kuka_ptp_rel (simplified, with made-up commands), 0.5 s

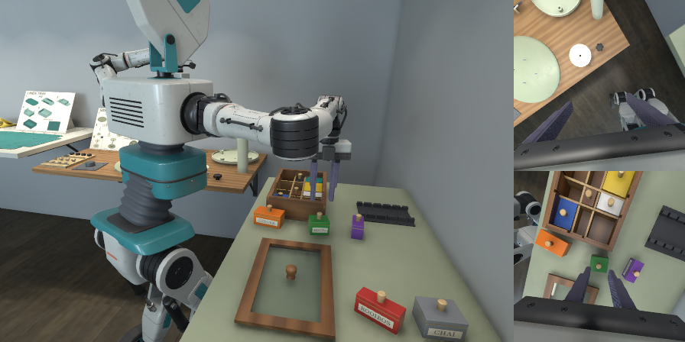R joints 86 110 -81 129 94 -93 -19, 252 -463 118, 0 0 -100, 61 -79 0, 42. L joints 142 66 -115 113 -62 103 -134, 359 320 276, 0 0 -100, 0 -100 0, 128. Torso joints 324. Camera -531 -839 480, 74 59 -32, 62 -78 2

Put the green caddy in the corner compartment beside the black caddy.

R: PTP_REL {A1 -3.06, A2 -0.03, A3 -4.64, A4 0.37, A5 -3.89, A6 6.53, A7 0.27}
